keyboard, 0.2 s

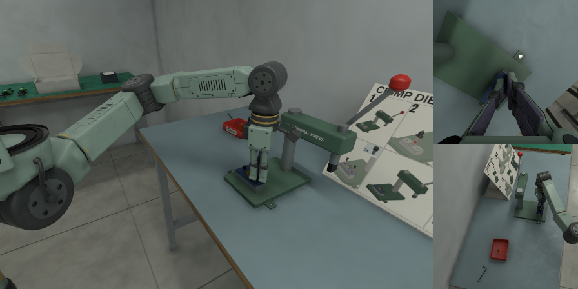R 109 348 492, 0 100 0, -40 0 -92, 5. Base. Camera 416, 0 47 88, 100 1 0

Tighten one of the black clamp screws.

> d1 e22
